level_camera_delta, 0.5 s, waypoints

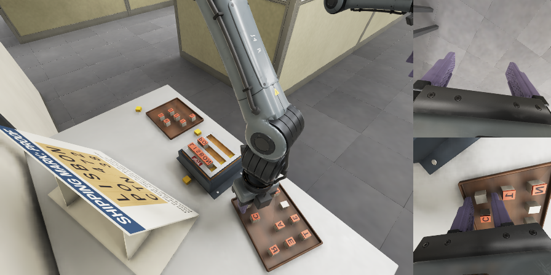R 105 531 232, 0 100 0, 94 0 35, 34. L 665 344 607, 0 100 0, 50 0 87, 94. Camera 561, -1 74 67, 100 2 0

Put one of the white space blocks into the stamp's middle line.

R500502500500501500476 L500500500
